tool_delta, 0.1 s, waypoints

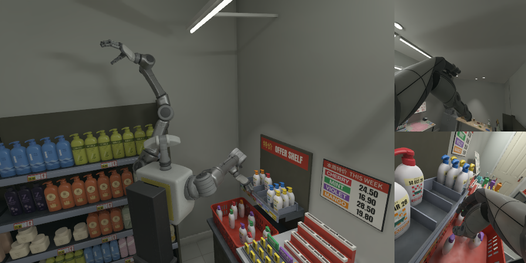R 364 893 1466, 35 94 -1, 44 -17 -88, 35, tips 14 25 134, 25 76 135, 6 77 135, -11 43 71. L -513 -187 1269, -98 17 -11, 6 77 64, 104, tips 9 10 133, 25 -112 135, 6 -113 135, -11 -113 131. Base. Camera 1855, -2 25 97, 100 7 0

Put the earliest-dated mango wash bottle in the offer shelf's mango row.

R475428551513513457499t500499500i500501501m500500499r500500500 L500500499500500501500 B500500501
